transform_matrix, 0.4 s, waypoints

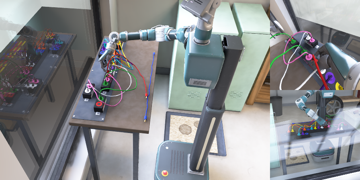R 578 -175 82, -37 54 -75, 87 50 -7, 1, tips 14 36 124, 16 60 125, 7 45 63, -10 43 56, -22 42 51. Base. Camera 196 1061 1120, 12 -72 -69, -99 -16 0
matrix: -0.338 0.865 -0.370 0.578 0.678 0.497 0.542 -0.175 0.653 -0.068 -0.755 0.082; gripper: 0.001; thumb: 0.014 0.036 0.124; index: 0.016 0.060 0.125; middle: 0.007 0.045 0.063; ring: -0.010 0.043 0.056; little: -0.022 0.042 0.051
base: 0.000 0.000 0.000

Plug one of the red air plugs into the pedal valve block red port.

matrix: -0.336 0.865 -0.373 0.578 0.676 0.497 0.543 -0.174 0.656 -0.070 -0.752 0.077; gripper: 0.000; thumb: 0.017 0.055 0.117; index: 0.019 0.042 0.119
